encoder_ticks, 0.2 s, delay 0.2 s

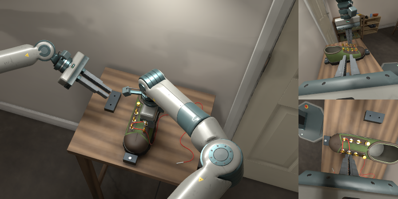R joints 98 20 -105 87 -82 78 143, 655 -72 102, 0 0 -100, 98 21 0, 3. L joints 74 49 -78 93 -52 51 -61, 658 116 164, 7 -86 -50, -100 -9 0, 13. Torso joints 661. Base. Camera 96 -354 1279, 47 24 -85, 47 -88 1
3163,2280,856,3036,1119,2941,3673,3,2893,2606,1162,3106,1462,2623,1359,13,661,0,0,2048

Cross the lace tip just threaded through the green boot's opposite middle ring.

3154,2313,861,2967,1116,2954,3472,0,2892,2606,1162,3106,1462,2623,1358,13,661,0,0,2048
